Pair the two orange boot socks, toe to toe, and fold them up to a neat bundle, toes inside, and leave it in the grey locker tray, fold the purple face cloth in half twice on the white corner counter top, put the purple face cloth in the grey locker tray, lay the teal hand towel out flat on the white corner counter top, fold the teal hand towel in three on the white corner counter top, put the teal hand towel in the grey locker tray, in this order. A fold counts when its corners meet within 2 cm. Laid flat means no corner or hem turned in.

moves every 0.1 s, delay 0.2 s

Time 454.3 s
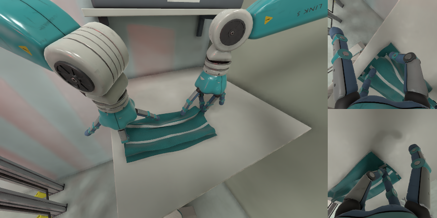C542 R533562320500600500533500406000t500497624i575500621m500505627r425500622e598480301 L472564301489596525472473592045t500529623i594500611m500470623r404500608e415477291 E494542

R499499504487500494500
R498500505484500493500
R499500505483500493500
R499500505482500493500
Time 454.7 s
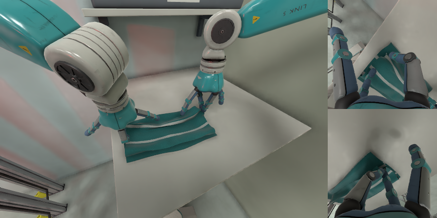C542 R533562321505599490533489406000t500497624i575500621m500505627r425500622e594481303 L472564301489596525472473592045t500529623i594500611m500470623r404500608e415477291 E494542

R499500504484500493500
R499499502490500495500
hold
hold
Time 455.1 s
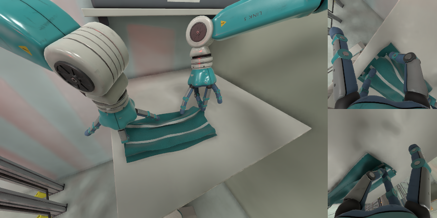C542 R533562323515593466530463412000t500498624i575500621m500505628r425500622e581485304 L472564301489596525472473592045t500529623i594500611m500470623r404500608e415477291 E494542

hold
R500499499
Rt500529476m500455459
Rt500517486i505500498m500469477r494500497
Rt500496496i511500494m500491490r487500493
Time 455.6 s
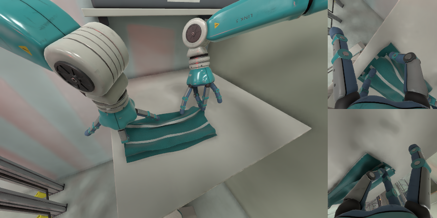C542 R533562323517591463530459414000t500498624i575500621m500505628r425500622e579485305 L472564301489596525472473592045t500529623i594500611m500470623r404500608e415477291 E494542

Rt500478499i515500491m500519497r485500491
Rt500474500m500523495r487500491
Rt500476500i509500494m500528497r490500492
Rt500490500i506500495m500515499r493500494
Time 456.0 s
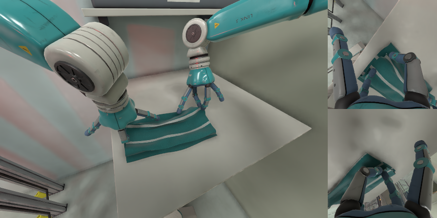C542 R533562323517591463530459414012t500485623i587500615m500510624r412500615e579485305 L472564301489596525472473592045t500529623i594500611m500470623r404500608e415477291 E494542

Rt500498500i505500496m500506501
Rm500500501
hold
Rt500501500i501500499
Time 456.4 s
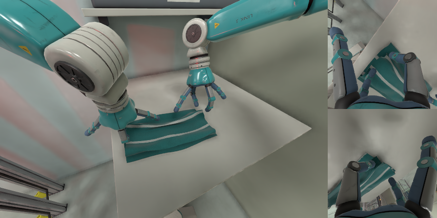C542 R533562323517591463530459414046t500470623i595500609m500530623r404500609e579485305 L472564301489596525472473592045t500529623i594500611m500470623r404500608e415477291 E494542

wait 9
R504496485504502502500 L506494486e507496502
R508494472509504504500 L512491474498500499500
R508495468516506506500 L513492473497500499500
R504498472520507507500 L511496479496500498500
